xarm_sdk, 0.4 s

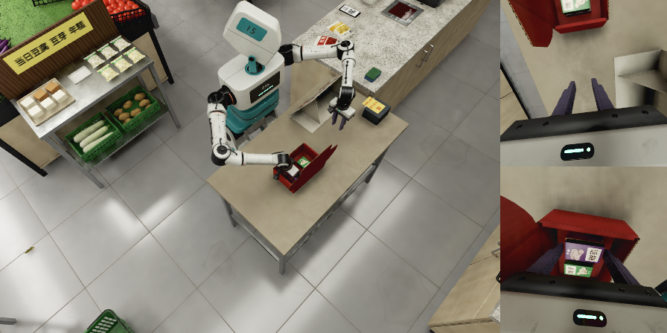R 485 -110 52, -1 32 -95, -100 -3 0, 100. L 486 216 192, 0 1 -100, -100 -3 0, 40. Base. Camera 1042 -735 1664, -41 26 -88, 64 76 -8
right.set_servo_cartesian([485.1, -110.5, 51.6, -179.9, 18.8, -88.0])
right.set_gripper_position(664)
left.set_servo_cartesian([485.9, 216.2, 191.9, -179.9, 0.3, -88.1])
left.set_gripper_position(264)
base.move(0.0, 0.0, 0.0)

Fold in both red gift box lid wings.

right.set_servo_cartesian([485.8, -129.5, 129.8, -180.1, 16.3, -87.9])
right.set_gripper_position(592)
left.set_servo_cartesian([521.8, 166.6, 237.2, -181.8, -2.3, -88.0])
